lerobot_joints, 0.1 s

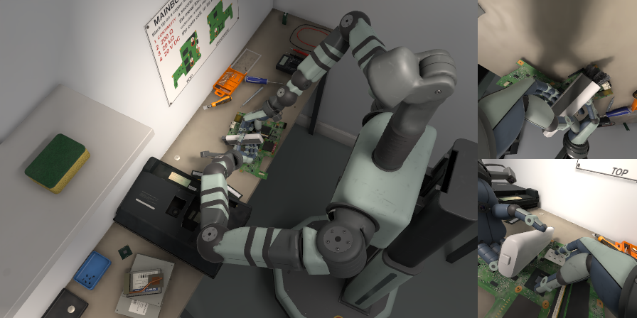R joints 96 55 40 111 -5 11 -45, 472 -151 767, -7 58 -81, 99 11 0, 46, tips 13 -1 106, 16 77 107, 5 38 53, -9 36 47. L joints 73 22 84 88 33 -15 88, 462 -113 807, 19 -98 -7, 41 2 91, 36, tips 12 -13 105, 17 -62 105, 4 -62 105, -11 -62 102. Torso joints 675. Base. Camera 130 523 1971, 24 -42 -87, -90 -44 -4
{"right_j1.pos": 96.4, "right_j2.pos": 55.0, "right_j3.pos": 39.6, "right_j4.pos": 110.9, "right_j5.pos": -5.0, "right_j6.pos": 11.3, "right_j7.pos": -44.7, "right_grip.pos": 57, "right_thumb_x.pos": 13.4, "right_thumb_y.pos": -1.5, "right_thumb_z.pos": 105.8, "right_index_x.pos": 15.8, "right_index_y.pos": 76.7, "right_index_z.pos": 107.5, "right_middle_x.pos": 5.2, "right_middle_y.pos": 37.7, "right_middle_z.pos": 52.7, "right_ring_x.pos": -8.6, "right_ring_y.pos": 36.0, "right_ring_z.pos": 47.1, "left_j1.pos": 72.7, "left_j2.pos": 22.2, "left_j3.pos": 84.4, "left_j4.pos": 87.6, "left_j5.pos": 32.9, "left_j6.pos": -14.8, "left_j7.pos": 87.8, "left_grip.pos": 45, "left_thumb_x.pos": 12.2, "left_thumb_y.pos": -12.9, "left_thumb_z.pos": 104.7, "left_index_x.pos": 17.2, "left_index_y.pos": -61.8, "left_index_z.pos": 105.2, "left_middle_x.pos": 4.1, "left_middle_y.pos": -62.2, "left_middle_z.pos": 105.0, "left_ring_x.pos": -10.9, "left_ring_y.pos": -62.5, "left_ring_z.pos": 102.3, "t1.pos": 674.7, "forward.pos": 0.0, "left.pos": 0.0, "turn_left.pos": 0.0}

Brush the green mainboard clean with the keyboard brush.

{"right_j1.pos": 96.1, "right_j2.pos": 54.4, "right_j3.pos": 39.5, "right_j4.pos": 110.2, "right_j5.pos": -4.2, "right_j6.pos": 11.1, "right_j7.pos": -44.0, "right_grip.pos": 39, "right_thumb_x.pos": 13.4, "right_thumb_y.pos": 13.5, "right_thumb_z.pos": 107.6, "right_index_x.pos": 13.6, "right_index_y.pos": 65.7, "right_index_z.pos": 108.5, "right_middle_x.pos": 5.2, "right_middle_y.pos": 37.7, "right_middle_z.pos": 52.6, "right_ring_x.pos": -8.6, "right_ring_y.pos": 36.0, "right_ring_z.pos": 47.1, "left_j1.pos": 72.0, "left_j2.pos": 23.0, "left_j3.pos": 84.2, "left_j4.pos": 90.1, "left_j5.pos": 32.4, "left_j6.pos": -12.7, "left_j7.pos": 88.4, "left_grip.pos": 27, "left_thumb_x.pos": 13.7, "left_thumb_y.pos": -41.0, "left_thumb_z.pos": 97.6, "left_index_x.pos": 16.9, "left_index_y.pos": -47.5, "left_index_z.pos": 102.2, "left_middle_x.pos": 3.6, "left_middle_y.pos": -53.1, "left_middle_z.pos": 102.9, "left_ring_x.pos": -10.4, "left_ring_y.pos": -58.8, "left_ring_z.pos": 101.8, "t1.pos": 674.3, "forward.pos": 0.0, "left.pos": 0.0, "turn_left.pos": 0.0}
